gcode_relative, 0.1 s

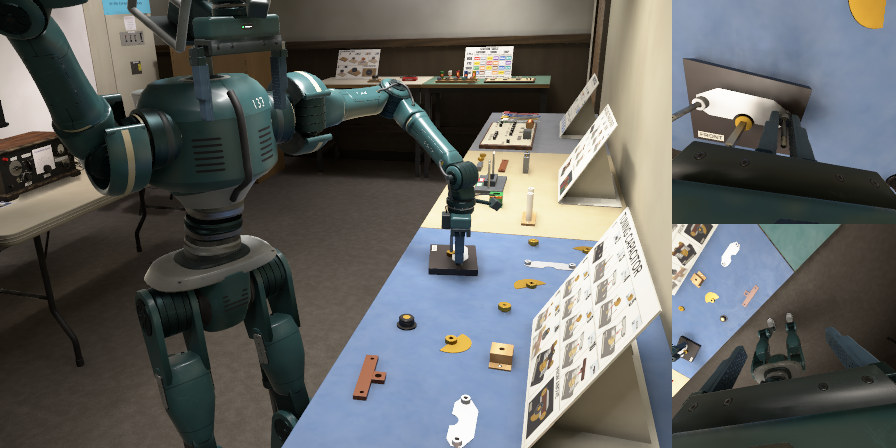R 393 -137 510, 0 0 -100, 0 -100 0, 110. L 269 517 43, -1 0 -100, 63 -77 -1, 15. Base. Camera 1123 -587 631, -72 60 -34, 65 76 -4

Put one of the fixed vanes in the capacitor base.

T2 G91 G1 X0.1 Y-0.2 Z-1.3 A0.0 B0.0 C0.0 S0.4
